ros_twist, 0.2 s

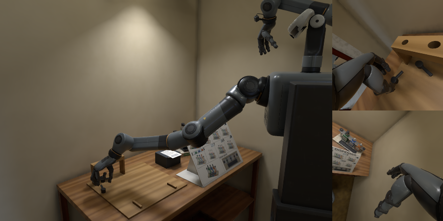R 387 117 691, -7 -39 -92, 89 39 -23, 96, tips 17 -13 122, 29 106 123, 6 107 125, -18 107 121. L -90 857 70, -1 -2 -100, 58 -81 1, 37, tips 16 -20 124, 26 -74 125, 6 -74 125, -13 -40 67. Base. Camera -967 268 653, 93 29 -23, 29 -96 -1

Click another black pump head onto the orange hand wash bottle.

right_twist: {linear: {x: 0.000, y: 0.000, z: 0.000}, angular: {x: 0.00, y: 0.00, z: 0.00}}
right_gripper: {position: 0.096}
right_thumb: {thumb_x: 0.000, thumb_y: 0.000, thumb_z: 0.000}
right_index: {index_x: 0.000, index_y: 0.000, index_z: 0.000}
right_middle: {middle_x: 0.000, middle_y: 0.000, middle_z: 0.000}
right_ring: {ring_x: 0.000, ring_y: 0.000, ring_z: 0.000}
left_twist: {linear: {x: -0.019, y: 0.006, z: -0.099}, angular: {x: 0.00, y: 0.00, z: 0.00}}
left_gripper: {position: 0.037}
left_thumb: {thumb_x: 0.000, thumb_y: 0.000, thumb_z: 0.000}
left_index: {index_x: 0.000, index_y: 0.000, index_z: 0.000}
left_middle: {middle_x: 0.000, middle_y: 0.000, middle_z: 0.000}
left_ring: {ring_x: 0.000, ring_y: 0.000, ring_z: 0.000}
cmd_vel: {linear: {x: 0.000, y: 0.000}, angular: {z: 0.00}}
